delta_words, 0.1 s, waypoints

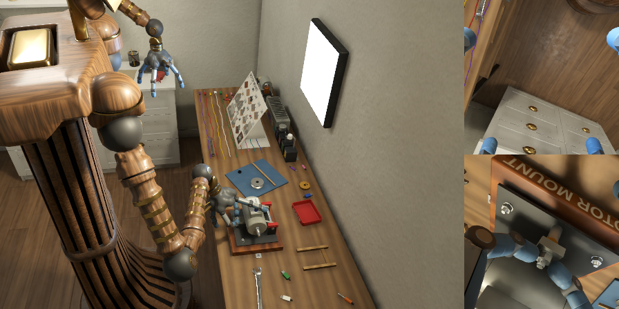R 56 1251 1058, 54 84 -10, 18 0 98, 17, tips 0 -18 166, 116 0 177, 6 18 162, -134 4 167. L -339 951 1685, 0 100 0, -16 0 -99, 195, tips 0 110 179, 110 0 179, 0 -110 179, -110 0 179. Base. Camera 2166, 2 64 77, 100 -2 0

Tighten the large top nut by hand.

R left 1 down 1 tipaway 0 open 11t500493497i524500485m495504501r491495493 L away 1 tipaway 0 B500500500
